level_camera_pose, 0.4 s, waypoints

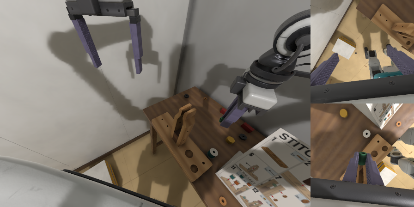R 244 308 206, 0 100 0, -49 1 -87, 18. L -114 154 300, 0 100 0, 97 0 -26, 128. Base. Head 15 47. Camera 560, 0 73 68, 100 0 0
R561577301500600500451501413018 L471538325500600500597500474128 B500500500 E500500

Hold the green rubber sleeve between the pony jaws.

R561577301500600500451501413000 B501500485
